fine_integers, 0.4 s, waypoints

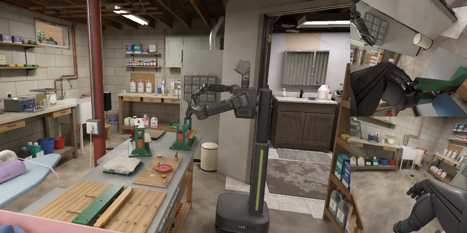R 575 -505 311, 36 31 -88, 74 -67 7, 64, tips 13 1 104, 18 77 106, 3 78 106, -10 78 102, -23 77 91. L 528 -99 207, 40 -1 -92, 3 100 1, 24, tips 12 -20 104, 17 -56 106, 3 -57 105, -11 -53 102, -23 -53 92. Base. Camera 112 2060 667, 24 -95 -20, -97 -25 2
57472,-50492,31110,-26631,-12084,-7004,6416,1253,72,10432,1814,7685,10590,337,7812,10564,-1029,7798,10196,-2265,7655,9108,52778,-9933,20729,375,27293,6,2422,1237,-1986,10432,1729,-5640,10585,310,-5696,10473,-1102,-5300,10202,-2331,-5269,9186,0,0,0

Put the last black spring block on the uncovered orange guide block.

57473,-50490,31102,-26641,-12092,-6998,6382,1245,84,10434,1810,7703,10588,335,7794,10564,-1025,7803,10192,-2329,7962,8973,52716,-9939,20346,338,25861,-94,933,1268,-3782,9939,1757,-4535,10251,350,-5339,10404,-1035,-4940,10138,-2337,-5263,9187,1,-12,-6
